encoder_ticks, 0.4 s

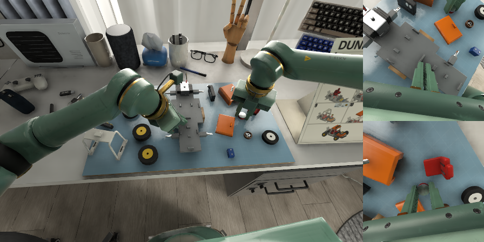R joints 96 58 -93 112 -129 97 62, 493 -274 23, 0 0 -100, -59 -81 0, 24. L joints 73 20 -69 113 -150 90 -14, 477 -57 63, 18 -52 -84, -94 -33 0, 4. Torso joints 180. Base. Head -9 56. Camera 210 -12 460, 55 -9 -83, -16 -99 0
3142,2706,985,3325,577,3153,2749,24,2879,2276,1261,3336,338,3074,1883,4,180,0,0,2048,1942,2685

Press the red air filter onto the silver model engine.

3184,2645,1001,3296,592,3208,2750,14,2877,2275,1258,3331,337,3073,1882,7,180,0,0,2048,1942,2685
